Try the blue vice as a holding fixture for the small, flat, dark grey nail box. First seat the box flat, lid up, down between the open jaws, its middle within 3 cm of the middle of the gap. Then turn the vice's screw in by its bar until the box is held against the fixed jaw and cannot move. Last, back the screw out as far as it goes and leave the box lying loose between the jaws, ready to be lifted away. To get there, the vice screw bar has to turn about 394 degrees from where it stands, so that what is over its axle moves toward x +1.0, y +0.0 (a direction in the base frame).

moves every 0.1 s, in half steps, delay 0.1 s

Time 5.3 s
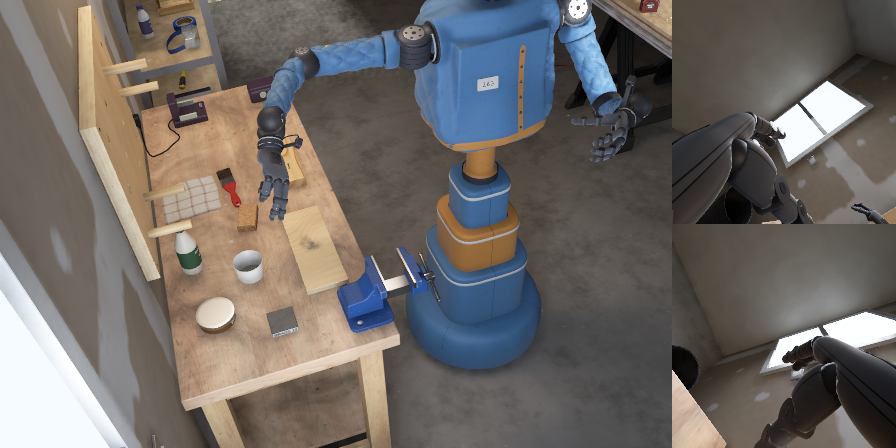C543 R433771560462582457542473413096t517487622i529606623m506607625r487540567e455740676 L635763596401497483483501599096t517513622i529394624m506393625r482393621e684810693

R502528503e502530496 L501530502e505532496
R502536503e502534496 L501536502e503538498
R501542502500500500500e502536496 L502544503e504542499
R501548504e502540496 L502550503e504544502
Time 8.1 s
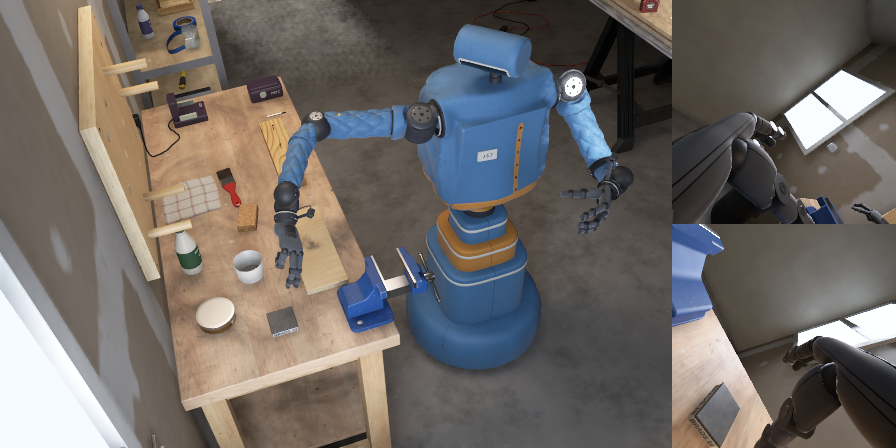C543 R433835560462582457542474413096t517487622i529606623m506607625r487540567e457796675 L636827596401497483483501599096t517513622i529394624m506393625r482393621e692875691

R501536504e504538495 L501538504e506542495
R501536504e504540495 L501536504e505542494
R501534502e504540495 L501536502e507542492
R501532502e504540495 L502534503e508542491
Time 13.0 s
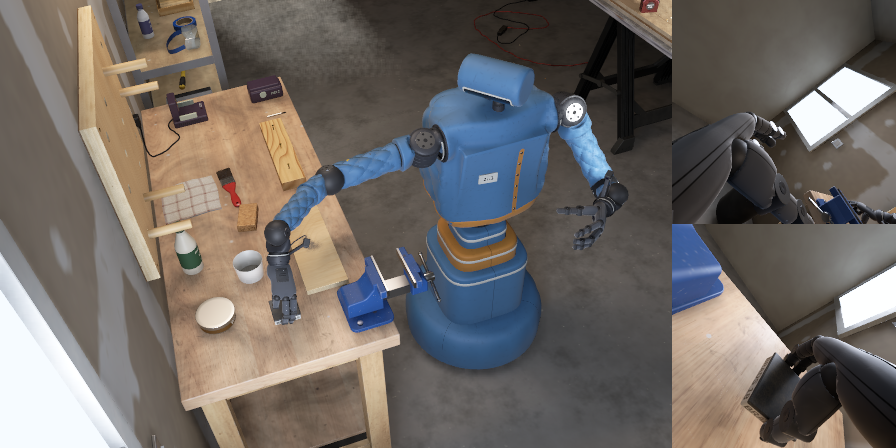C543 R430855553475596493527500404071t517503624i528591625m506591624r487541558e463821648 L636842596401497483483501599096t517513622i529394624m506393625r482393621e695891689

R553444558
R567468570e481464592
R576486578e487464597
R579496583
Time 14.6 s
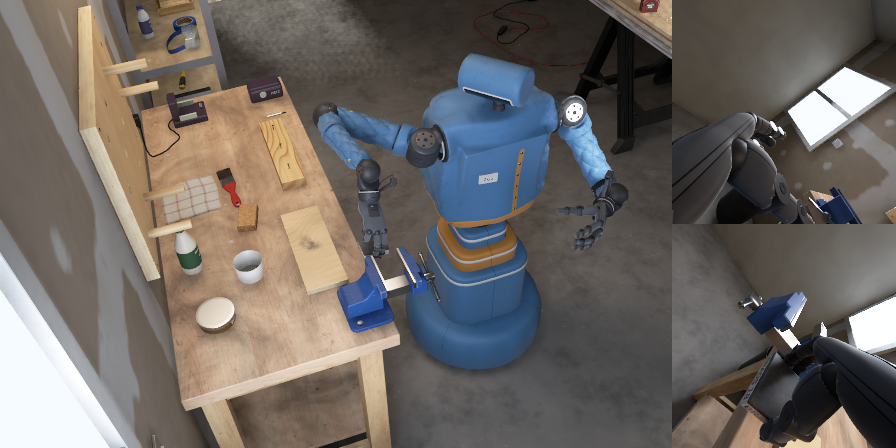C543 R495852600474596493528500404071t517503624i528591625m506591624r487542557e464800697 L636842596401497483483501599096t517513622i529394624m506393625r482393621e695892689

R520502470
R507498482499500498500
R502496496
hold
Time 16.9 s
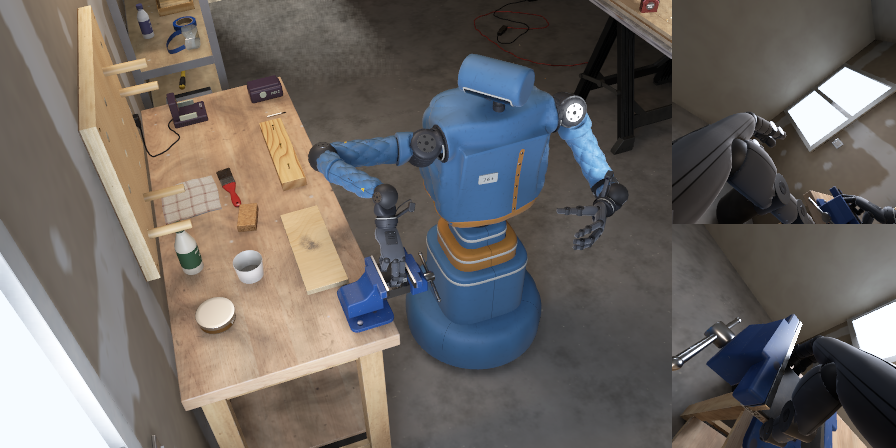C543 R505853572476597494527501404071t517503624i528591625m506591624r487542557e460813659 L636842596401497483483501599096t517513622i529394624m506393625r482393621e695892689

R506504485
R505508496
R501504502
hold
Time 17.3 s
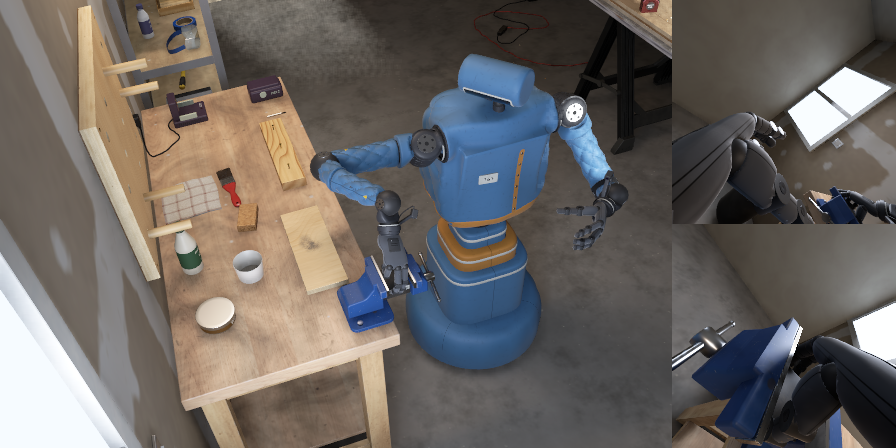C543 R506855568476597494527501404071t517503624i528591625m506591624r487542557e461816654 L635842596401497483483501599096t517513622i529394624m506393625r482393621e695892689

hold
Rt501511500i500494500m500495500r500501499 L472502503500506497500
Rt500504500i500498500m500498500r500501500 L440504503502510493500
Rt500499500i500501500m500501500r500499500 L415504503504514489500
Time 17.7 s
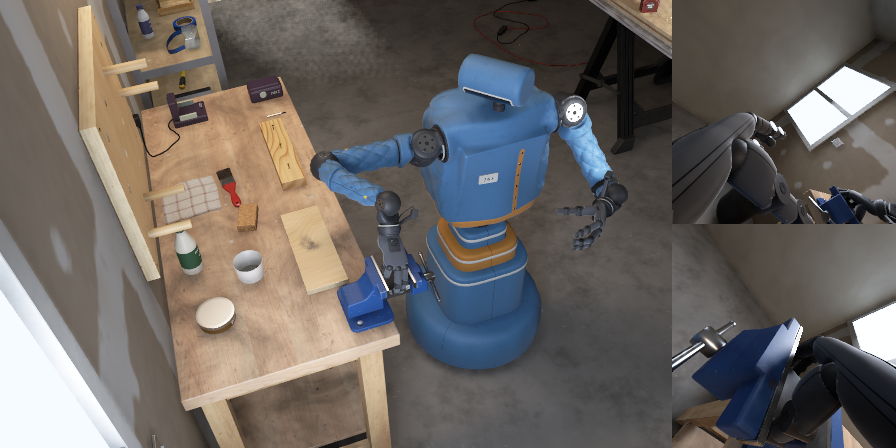C543 R506855568476597494527500404072t517503624i528591625m506592624r486542557e461816654 L631842597401499486486501599096t517513622i529394623m506393625r482393621e693892686

Rt500499500i500501500r500499501 L401506504506518488500
Rt500498500i500502500m500502500 L394508504506518488500
R502494503t500498500i500502500m500503500 L391506504505518486500
R502470503t500494500i501506500m500506500r500500501 L389506505505520486500e477470435
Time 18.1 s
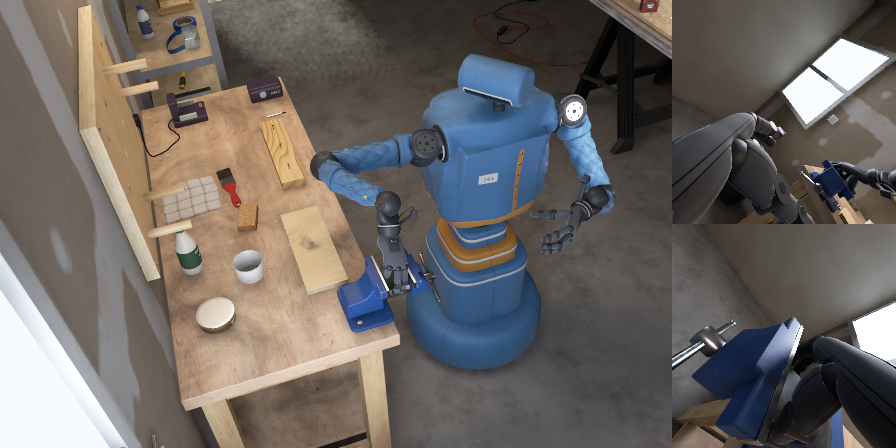C543 R506855568476597494527501404075t517501624i528592625m506593624r487542557e461816654 L612844597400506497497498600096t517513622i529394623m506393625r482393621e687891678

R501444502t500490499i501510500m500510500r500499505 L391508504506520485500e499452428
R502426503t500489498i501511499m500511500r500499505 L394508504506518485500e498444424
R500418507r500499506 L394508504506518488500e472452431
R490416517494498502500r500500505 L392508503506518488500e443464440
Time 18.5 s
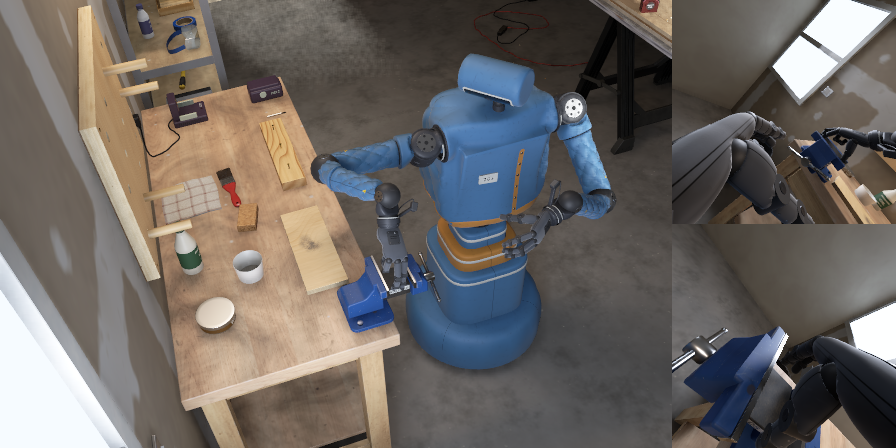C543 R506843568476597494527501404096t517490622i529605624m506605624r487541562e462818650 L585847598403518515513492599096t517513622i529394623m506393625r482393621e681880659

R480418530490498503500 L392508505505518486500e429466445
R466424548482496503500r500500502e484468566 L398506506505518486500e439456445
R456430562477494502500e481458609 L406504505506516488500e457438442
R452432570475494503500 L428504504504512492500e473436450
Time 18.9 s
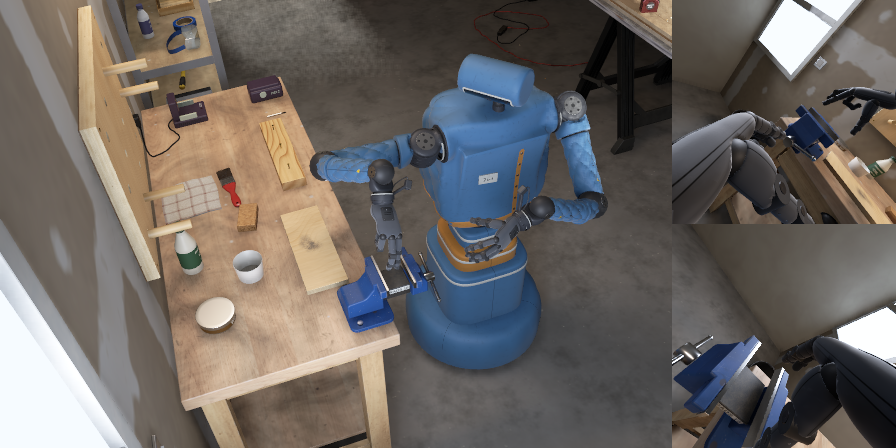C543 R502829573474596486529494405096t516488622i529606624m506607624r487541566e460814658 L564850599407525528525487596096t517513622i529394623m506393625r482393621e670874650

R454434569475494503500 L451502501501508494500e482450466
R456438562475494503500 L478500501e490472483
R460444557480494503500 L494496502502500499500
R469456545484496502500
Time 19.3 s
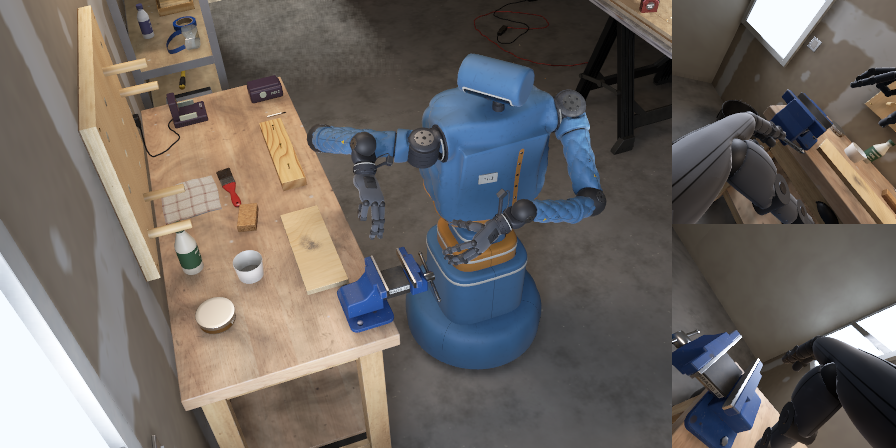C543 R490813588473590465534474410096t516488622i529606624m506607624r487540567e460810689 L552851600411529534531484594096t517513622i529394623m506393625r482393621e666863642

R478470531488498501500
R489484518
R496492508498500501500
hold
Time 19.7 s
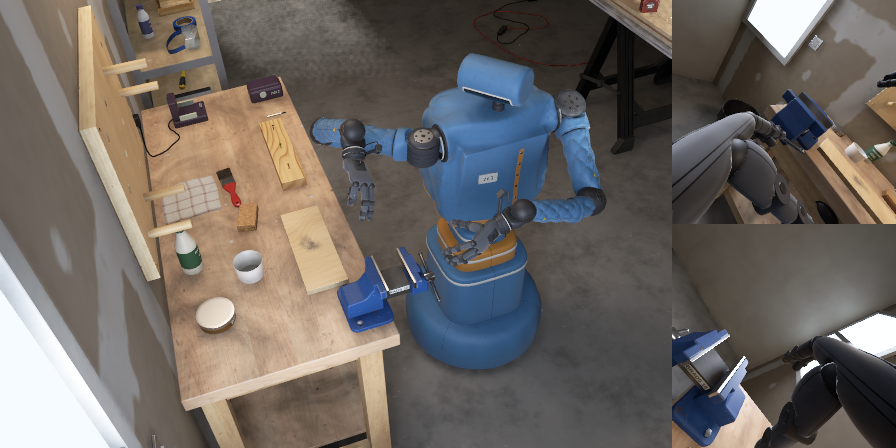C543 R486808593473587458536469412096t516488622i529606624m506607624r487540567e460812694 L552851600411529534530483594096t517513622i529394623m506393625r482393621e666863642

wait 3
R504498502 L502496503
L504494505
hold
R502496503
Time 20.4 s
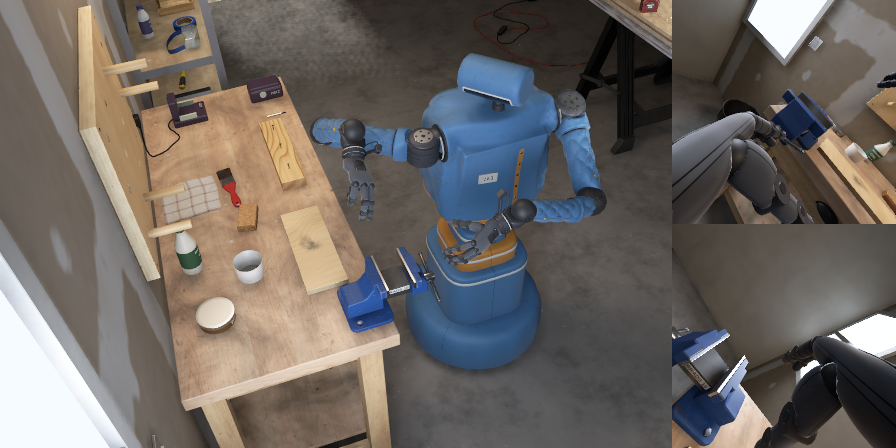C543 R486808593473587458536469412096t516488622i529606624m506607624r487540567e460812694 L552851600411529534530483594096t517513622i529394623m506393625r482393621e666863642

hold
hold
Li501489495m500509500r501507500
Li501491496m500520501r502516503
Li501492496m500520501r502520503
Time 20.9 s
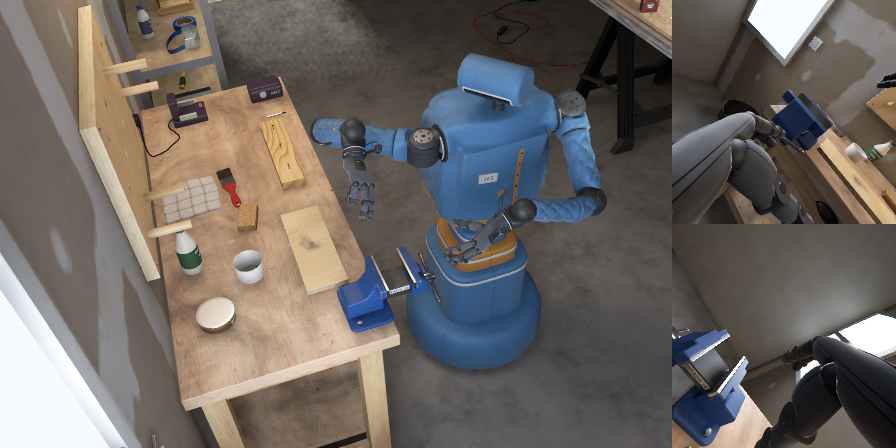C543 R486808593473587458536469412096t516488622i529606624m506607624r487540567e460812694 L552851600411529534530483594096t517513622i530387620m506402625r483400622e666863642

Li501492496m500517501r502520501
Lm500519497r502520499
Li501492495m500519496r502519498
Li501492495m500518494r502519496
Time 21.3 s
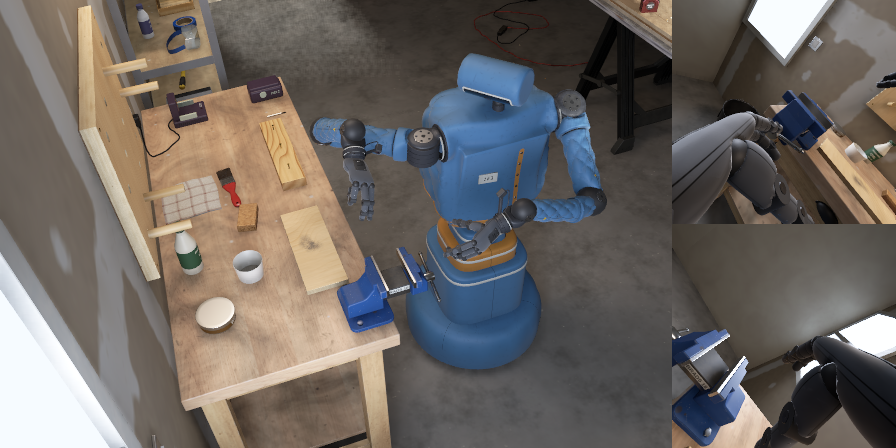C543 R486808593473587458536469412096t516488622i529606624m506607624r487540567e460812694 L552851600411529534530483594092t517513622i530381617m506428623r485427623e666863642

Li501492495m500517493r502518495
Li501493495m500516492r501517493
Li501493494m500515490r501517492
Li501493494m500514489r501516491
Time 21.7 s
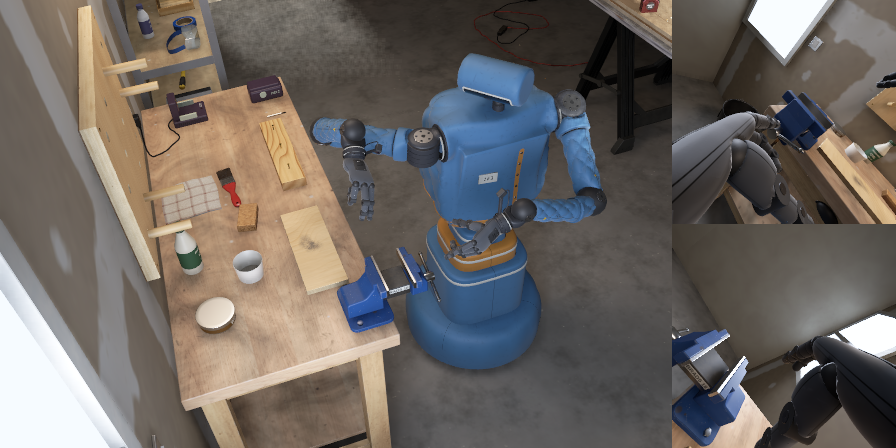C543 R486808593473587458536469412096t516488622i529606624m506607624r487540567e460812694 L552851600411529534530483594085t517513622i531374613m506449613r487449615e666863642

Lm500513488r501515489
Li501493494m500512488r501513488
Li501493494m500510487r501512487
Li501493494m500509487r501511487
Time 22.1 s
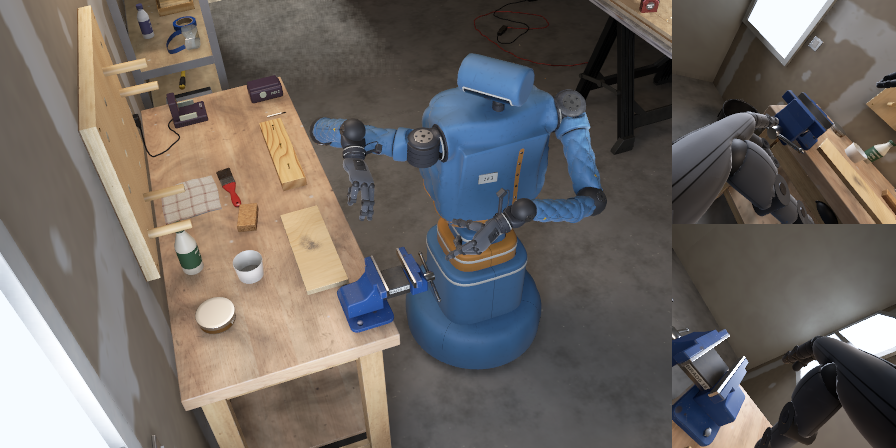C543 R486808593473587458536469412096t516488622i529606624m506607624r487540567e460812694 L552851600411529534530483594080t517513622i532369609m506463600r488466602e666863642

Li501494494m500508486r501509486
Li501494493m500504488r500506489
Li501494493m500501491r500502491
Li501494493m500499494r500500493
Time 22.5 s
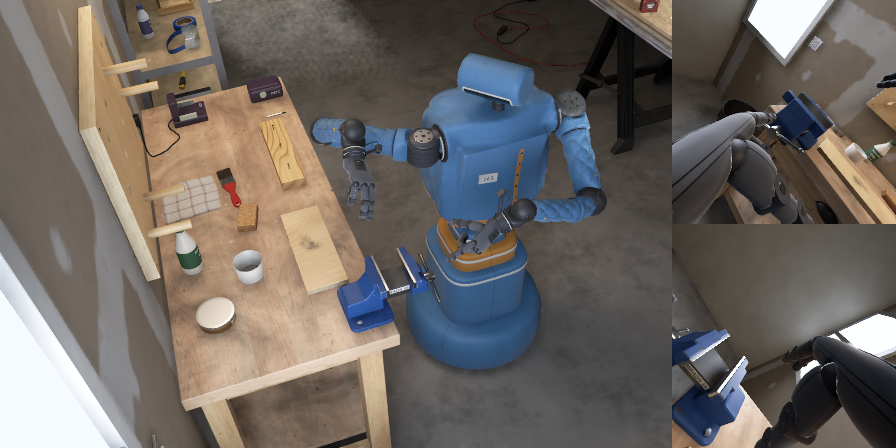C543 R486808593473587458536469412096t516488622i529606624m506607624r487540567e460812694 L552851600411529534530483594079t517513622i533363603m506471583r489476586e666863642

Li501494493m500498494r500499494
Li501494493m500498495r500499494
Lm500497495r500499494
Lm500497495r500498495
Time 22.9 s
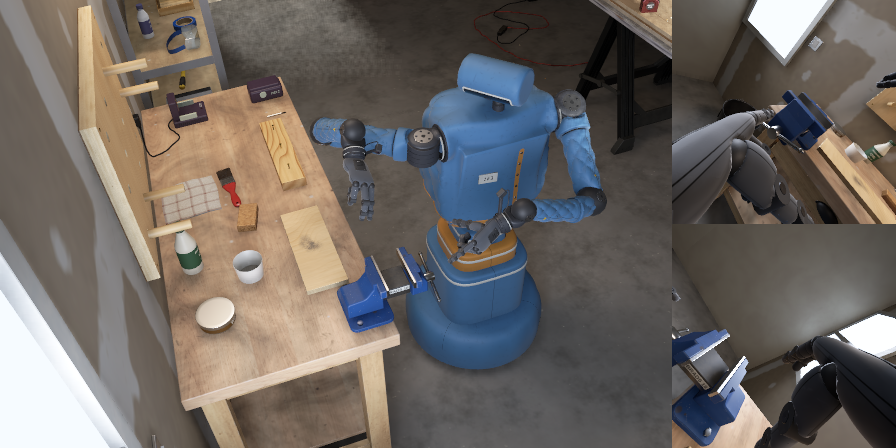C543 R486808593473587458536469412096t516488622i529606624m506607624r487540567e460812694 L552851600411529534530483594084t517513622i533356596m506468575r489475577e666863642

Li500500499m500497495r500498495
Lm500497495r500497495
Li500502501m500497496r500497495
Li500501501m500496496r500497496
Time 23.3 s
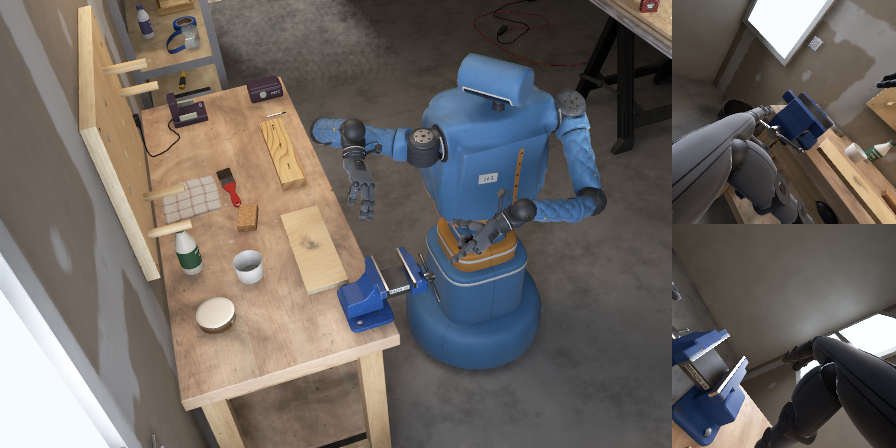C543 R486808593473587458536469412096t516488622i529606624m506607624r487540567e460812694 L552851600411529534530483594086t517513622i533357595m506465569r488472571e666863642

L496498501m500496497r500497496
L480500497m500497497r500497496e490482487
L462498496r500497496e485464479
L448496497r500497496e472454476
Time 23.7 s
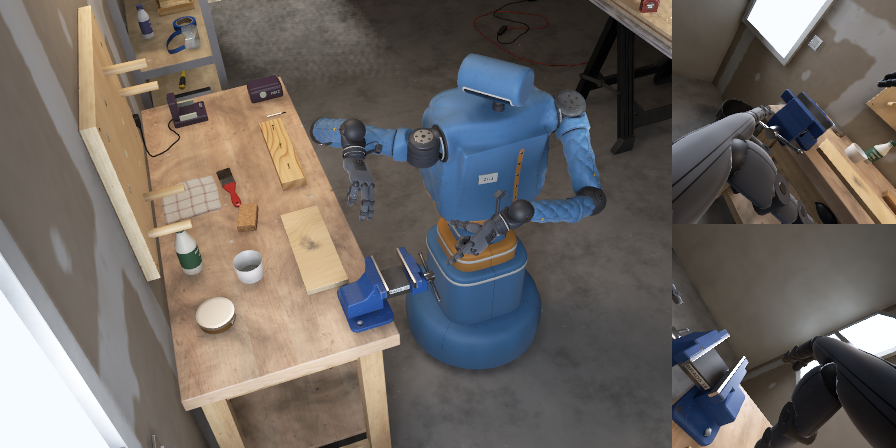C543 R486808593473587458536469412096t516488622i529606624m506607624r487540567e460812694 L548851599411529534530483594088t517513622i533357596m506460565r488468564e664859640

L441496504r500496496e466452478
L442496516r500496497e466454481
L451498529r500497498e474460485
L462504543r500498499e482480493
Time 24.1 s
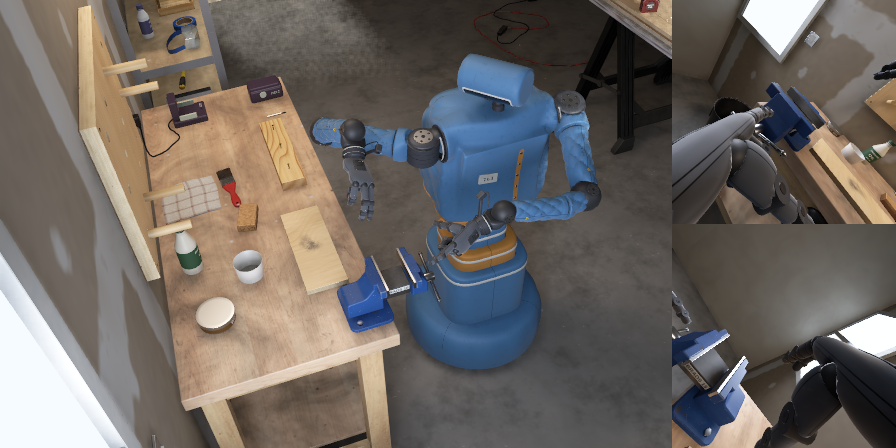C543 R486808593473587458536469412096t516488622i529606624m506607624r487540567e460812694 L537851600411529534531483594088t517513622i533357596m506460564r487464560e659851636

L472518553e484520509
L482540556e485550521
L486562545e489558526
L488580521e489548523
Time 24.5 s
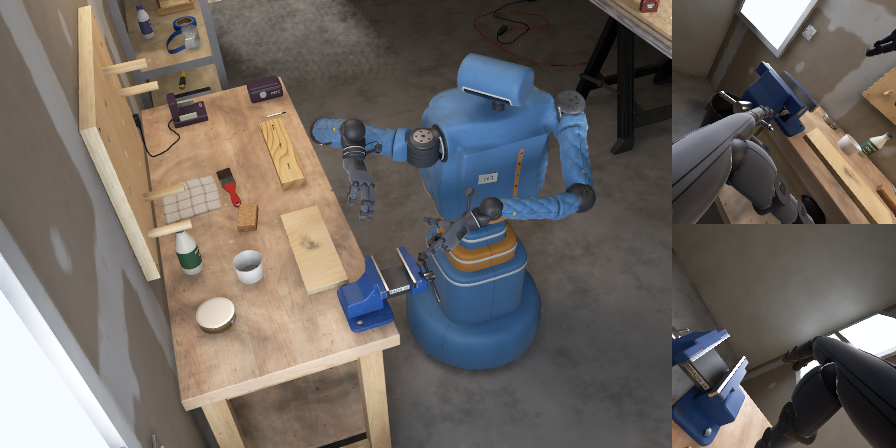C543 R486808593473587458536469412096t516488622i529606624m506607624r487540567e460812694 L531858611411529534530483594088t517513622i533357596m506460564r487462560e655854638

L494592492i500501502e491532514
L504590465i500503504e495508504
L510570450i500503504e497480490
L518540447e497458480
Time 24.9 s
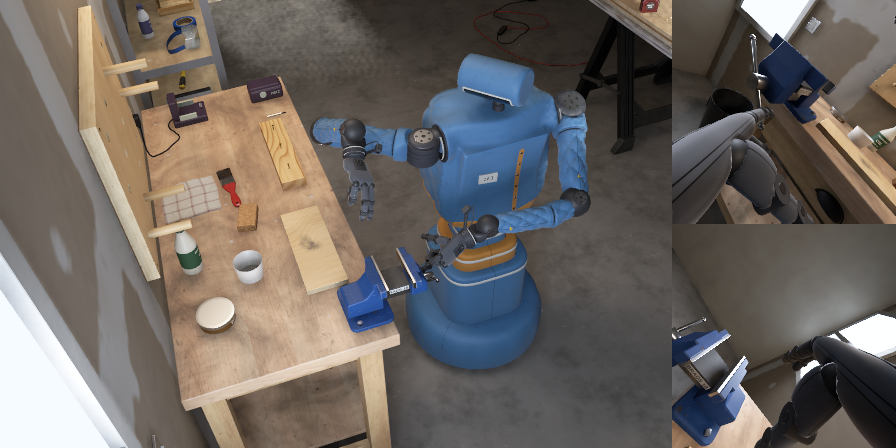C543 R486808593473587458536469412096t516488622i529606624m506607624r487540567e460812694 L530875608411529534531485594087t517513622i533359598m506460564r487462560e653862641

L521518447i500499499
L521508445i501495493e493446478
L522492439i501495493e492462486
L524474432500496500500e490488497
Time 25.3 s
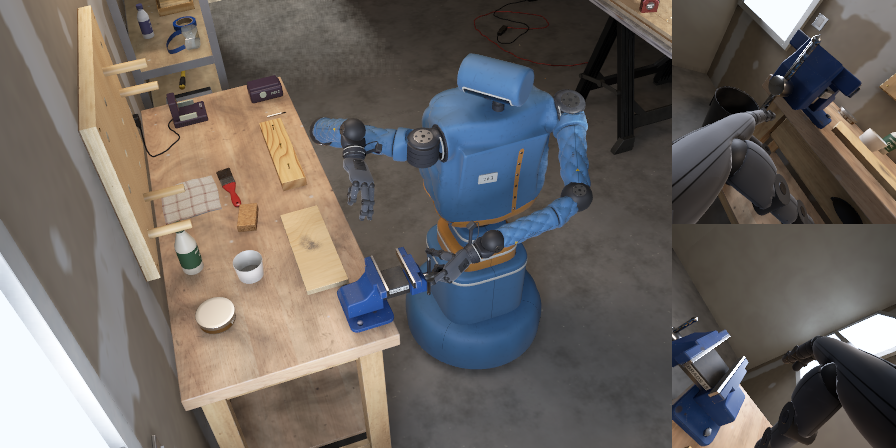C543 R486808593473587458536469412096t516488622i529606624m506607624r487540567e460812694 L533879596411530535532483593085t517513622i533362601m506460564r487462560e652851636

L526450434i501491488e493496500
L525428444i502488484e500478493
L523408461i502487484e510452483
L514394489i501492490e519430478
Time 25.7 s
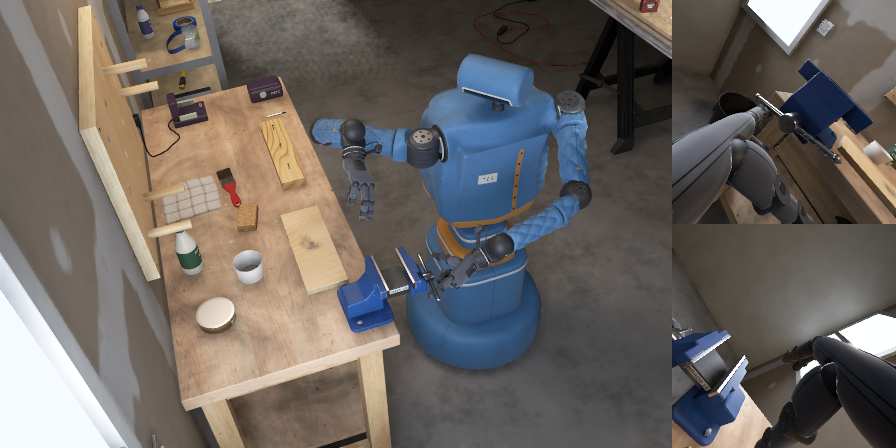C543 R486808593473587458536469412096t516488622i529606624m506607624r487540567e460812694 L536870586411529535531482593089t517513622i534356593m506460564r487462560e651850636

L500402520i500499500e520420480
L489430543i499506509e514420485
L481456554i499508511
L480470560i498513516
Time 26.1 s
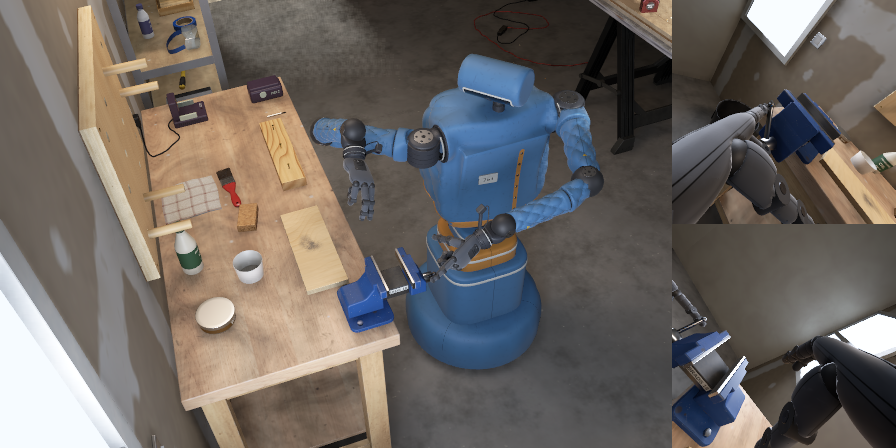C543 R486808593473586458536469412096t516488622i529606624m506607624r487540567e460812694 L536854590410529533529482594090t517513622i534352589m506460564r487462560e656833632

L478486568i498514515
L478498571i498514514
L478508571i499512511
L478530571i499508507
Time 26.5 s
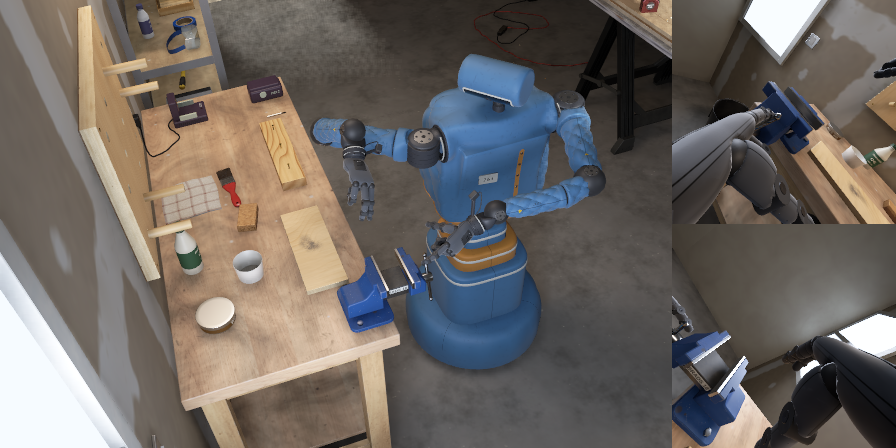C543 R486808593473587458536469412096t516488622i529606624m506607624r487540567e460812694 L532852603410529532529484594085t517513622i533363602m506460564r487462560e657835632

L480556570i500501501e488572517
L482580546i501495495
L486592515i501492491
L497592480i501491489
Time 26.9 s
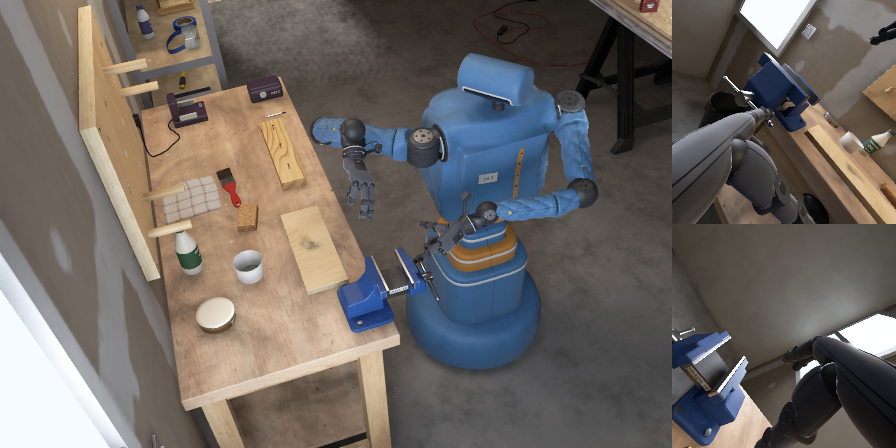C543 R486808593473586458536469412096t516488622i529606624m506607624r487540567e460812694 L528863612410529533530485594087t517513622i533359599m506460564r487462560e655847635

L510584453i501492489
L520564430i501494492
L530538416i500496495
R502496503 L532502409i500499500e462384476
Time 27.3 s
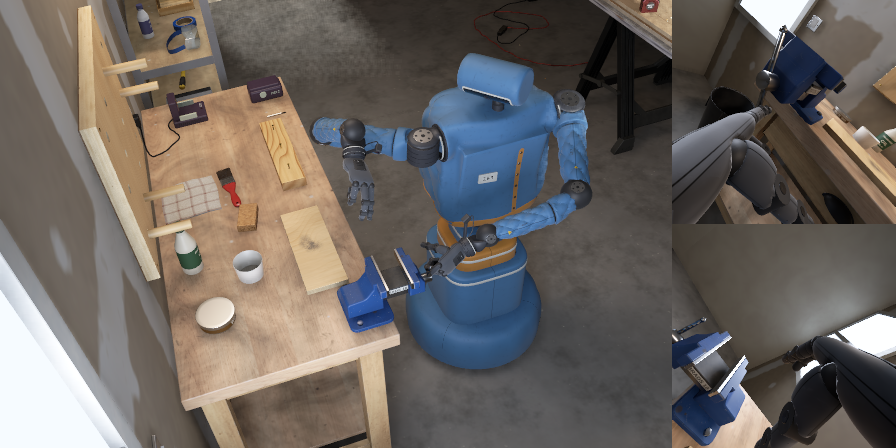C543 R486808593473587458536469412096t516488622i529606624m506607624r487540567e460812694 L529878602411529535532485594089t517513622i534354592m506460564r487462560e651849636

L533470411i500503503e459392485
L530448426e472418496
L525438447i500498496e487438500
L519438468i501493491e499454498
